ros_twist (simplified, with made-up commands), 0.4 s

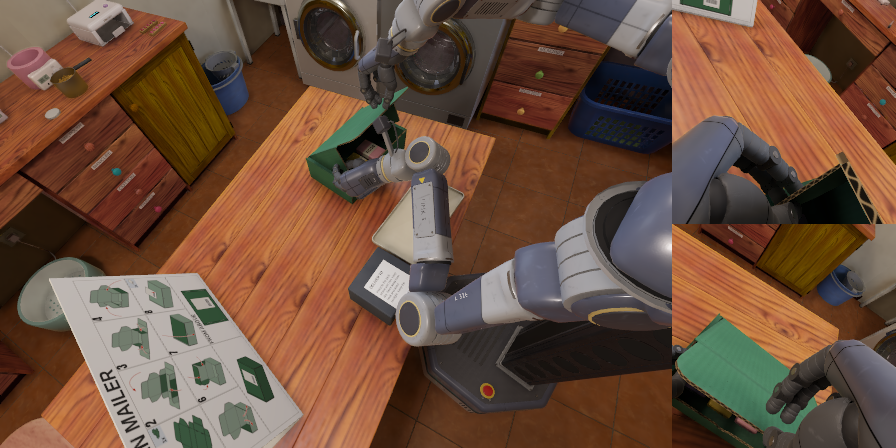R 530 16 1079, -15 -1 -99, 99 4 -15, 9, tips 15 35 124, 24 59 126, 6 59 126, -10 40 66, -22 39 59. L 569 122 933, 80 -29 -53, -19 -95 25, 0, tips 14 -37 124, 23 -50 125, 5 -51 125, -10 -42 56, -22 -41 51. Base. Camera 200 472 1550, 39 -31 -87, -75 -65 -10

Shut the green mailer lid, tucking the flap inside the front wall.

right_twist: {linear: {x: -0.029, y: -0.002, z: -0.073}, angular: {x: 0.01, y: -0.46, z: -0.01}}
right_gripper: {position: 0.009}
right_thumb: {thumb_x: 0.000, thumb_y: 0.000, thumb_z: 0.000}
right_index: {index_x: 0.000, index_y: 0.000, index_z: 0.000}
right_middle: {middle_x: 0.000, middle_y: 0.000, middle_z: 0.000}
right_ring: {ring_x: 0.000, ring_y: 0.000, ring_z: 0.000}
right_little: {little_x: 0.000, little_y: 0.000, little_z: 0.000}
left_twist: {linear: {x: -0.001, y: -0.001, z: 0.000}, angular: {x: 0.00, y: 0.00, z: 0.00}}
left_gripper: {position: 0.000}
left_thumb: {thumb_x: 0.000, thumb_y: 0.000, thumb_z: 0.000}
left_index: {index_x: 0.000, index_y: 0.000, index_z: 0.000}
left_middle: {middle_x: 0.000, middle_y: 0.000, middle_z: 0.000}
left_ring: {ring_x: 0.000, ring_y: 0.000, ring_z: 0.000}
left_little: {little_x: 0.000, little_y: 0.000, little_z: 0.000}
cmd_vel: {linear: {x: 0.000, y: 0.000}, angular: {z: 0.000}}
